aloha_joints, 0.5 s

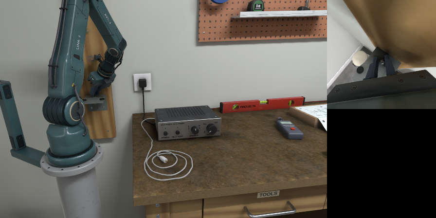R joints -7 17 130 -41 17 -58, 332 221 1000, 7 64 -76, 99 -11 0, 19. Camera -396 -538 1271, 82 46 -34, 48 -88 -3
[-0.127, 0.302, 2.262, -0.714, 0.295, -1.020, 0.17]

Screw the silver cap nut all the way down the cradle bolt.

[-0.126, 0.303, 2.262, -0.714, 0.296, -1.020, 0.00]
